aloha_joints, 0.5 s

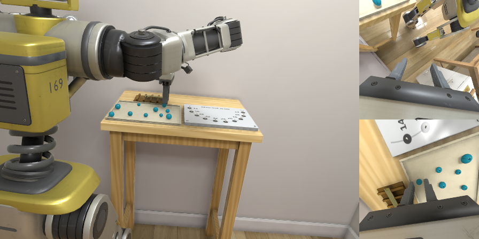R joints 104 42 -114 94 -80 75 -44, 479 -211 38, 0 0 -100, -100 -4 0, 25. L joints 94 40 -92 92 -61 102 -69, 386 161 105, -46 -11 -88, -75 59 32, 60. Torso joints 370. Base. Camera -505 -369 358, 92 9 -38, 13 -99 9
[1.640, 0.702, -1.600, 1.613, -1.061, 1.778, -1.211, 0.55, 1.816, 0.729, -1.988, 1.637, -1.401, 1.311, -0.761, 0.23, 0.370, 0.000, 0.000, 0.000]

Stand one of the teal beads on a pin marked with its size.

[1.640, 0.702, -1.601, 1.613, -1.061, 1.778, -1.211, 0.55, 1.807, 0.724, -1.989, 1.631, -1.403, 1.306, -0.762, 0.23, 0.370, 0.000, 0.000, 0.000]
